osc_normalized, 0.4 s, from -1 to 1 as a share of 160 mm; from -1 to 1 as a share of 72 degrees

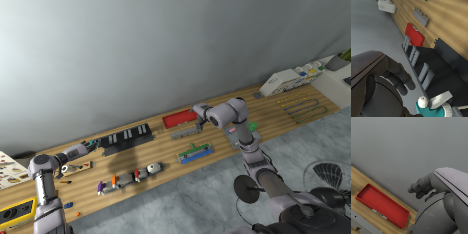R 461 -236 475, 0 0 -100, 100 0 0, 96, tips 15 -12 123, 26 105 124, 5 106 125, -16 106 122, -40 102 103. L 590 423 302, 62 -1 -78, 1 100 0, 39, tips 15 -20 124, 23 -74 125, 5 -74 125, -11 -40 66, -27 -38 59. Base. Camera 221 -23 1040, 45 -17 -88, -35 -94 0

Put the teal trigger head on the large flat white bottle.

[0.000, 0.000, 0.000, 0.000, 0.000, 0.000, -1.00, 0.000, 0.000, 0.000, 0.000, 0.000, 0.000, 0.000, 0.000, 0.000, 0.000, 0.000, 0.000, 0.000, 0.000, 0.000, 0.158, -0.009, -0.197, -0.001, 0.000, -0.004, 0.42, 0.000, -0.028, 0.000, -0.004, 0.036, 0.000, 0.000, 0.030, 0.000, 0.000, 0.000, 0.000, 0.000, 0.000, 0.000, 0.000, 0.000, 0.000]
